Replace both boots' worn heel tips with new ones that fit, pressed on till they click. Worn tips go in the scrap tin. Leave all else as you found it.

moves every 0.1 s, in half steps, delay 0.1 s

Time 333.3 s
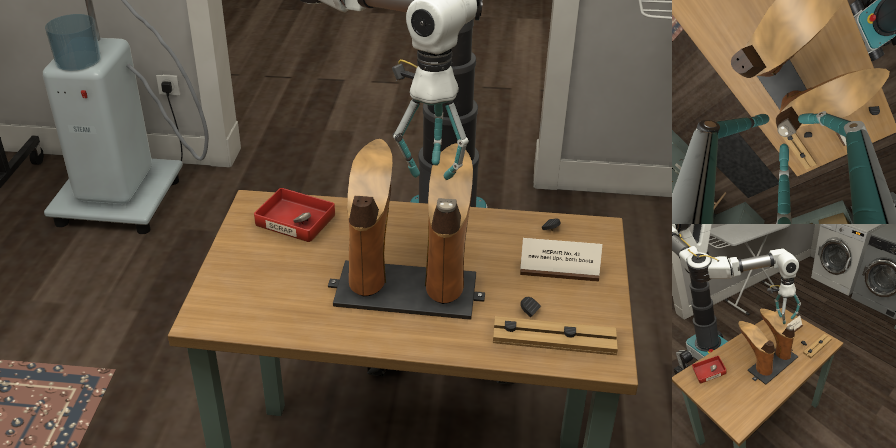C535 R532727611500600496596501529052t500467700i528516700m472516699e480661695

R530526474
hold
hold
hold
hold
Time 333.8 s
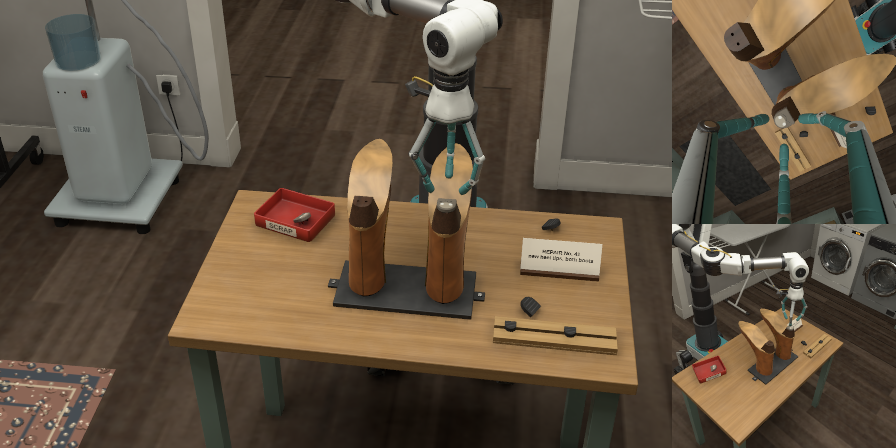C535 R537731607500600500595500533052t500467700i528516700m472516699e496660691

hold
R504508503
R502518502
R502530502
R502538500
R504542503
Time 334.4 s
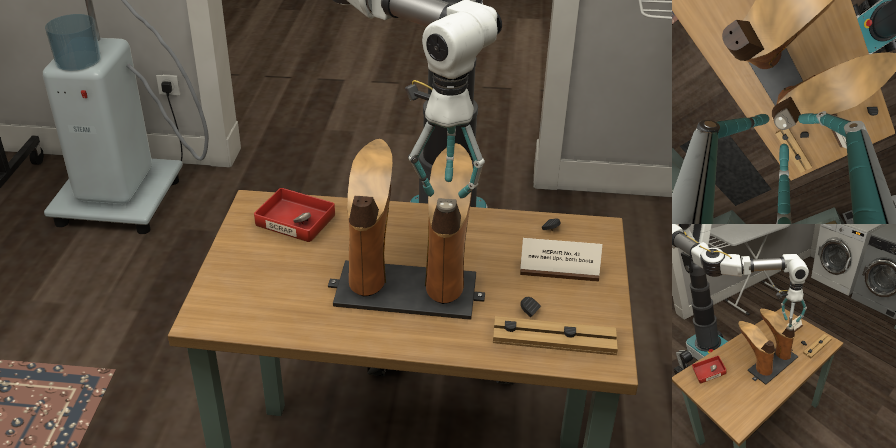C535 R537733607500600500595500532052t500467700i528516700m472516699e497661691

R504542503
R502536502
R502528502
hold
hold
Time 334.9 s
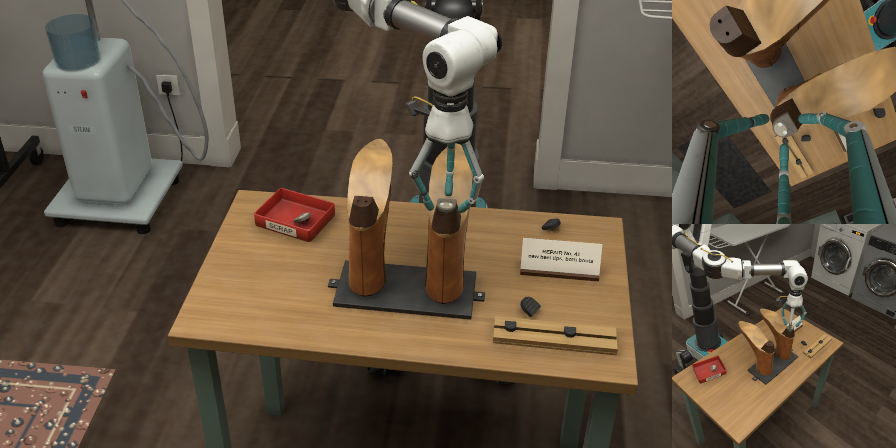C535 R537741607500600500595500532052t500467700i528516700m472516699e499665692

R502502502
hold
hold
hold
Rt500504500i497499500m502498500
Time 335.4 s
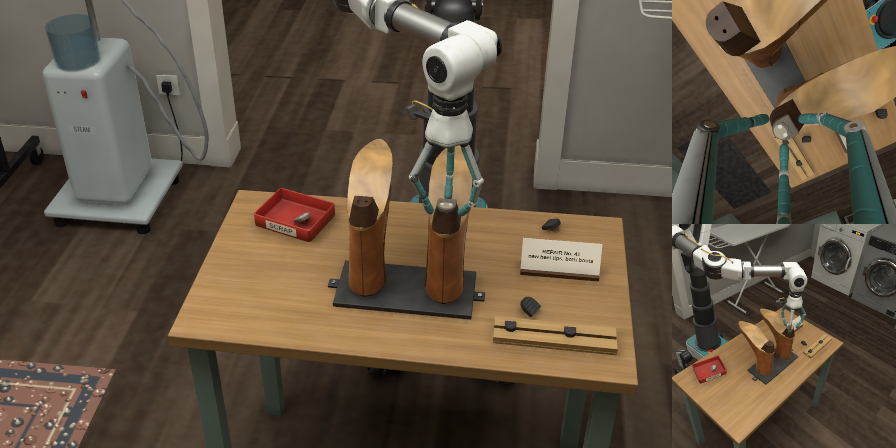C535 R537743607500600500595500532052t500467700i528516700m472516699e499665692

Rt500506500i495497500m504497500
Rt500506500
Rt500506500i495497500m504498500
Rt500506500i495497500m504498500
Rt500506500i495497500m504498500
